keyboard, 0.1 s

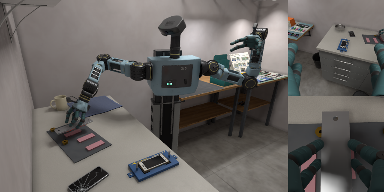R -387 486 887, -42 82 -39, -68 0 74, 35, tips 19 -26 132, 19 25 131, -19 32 133, -19 -32 132. L 528 110 1002, -68 30 -67, -71 -4 70, 112, tips 19 66 131, 19 -66 131, -19 -66 131, -19 66 131. Base. Camera 1440, 0 35 94, 100 1 0

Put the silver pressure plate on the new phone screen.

R> d19 r1 s14 e1 middle 0 -1 0 ring 0 1 -1
